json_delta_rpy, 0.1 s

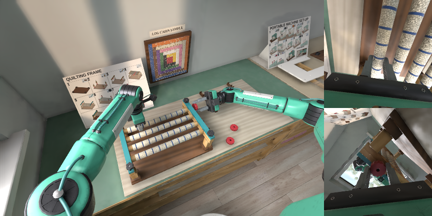R 591 -357 114, 34 94 0, -53 20 -82, 38. L 696 -64 118, 0 0 -100, -94 34 0, 24. Base. Camera 296 112 709, 52 -42 -75, -67 -74 -5

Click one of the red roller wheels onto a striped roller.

{"right": {"position": {"x": 1.2, "y": 2.5, "z": -0.1}, "grip": 0.26}, "left": {"grip": 0.00}}
